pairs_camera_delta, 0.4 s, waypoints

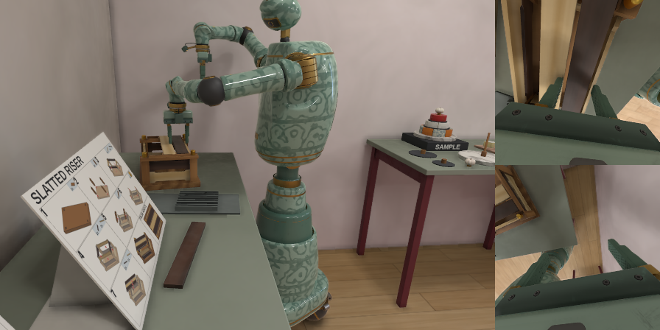R -220 -427 1666, -3 95 32, -15 -32 94, 110. L -280 -100 1382, -3 95 30, 96 -6 29, 55. Base. Camera 485, 4 -95 -31

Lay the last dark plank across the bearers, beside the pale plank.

R: position x=+0 y=+0 z=+0 | L: position x=+1 y=-11 z=-5 rotation rx=+0.0 ry=-0.1 rz=+0.0 grip=+2 | base forward=+0 left=+0 turn_left=+0.0
